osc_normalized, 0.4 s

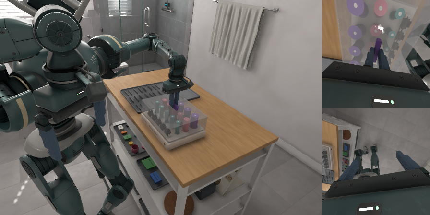R 348 -228 380, 0 0 -100, 0 -100 0, 110. L 315 353 148, 1 1 -100, -54 -84 -1, 13. Base. Camera 635 -449 662, -37 76 -53, 89 46 5

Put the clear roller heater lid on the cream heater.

[0.000, 0.000, 0.000, 0.000, 0.000, 0.000, -1.00, 0.001, 0.001, -0.007, 0.004, 0.000, 0.002, 0.26, 0.000, 0.000, 0.000]
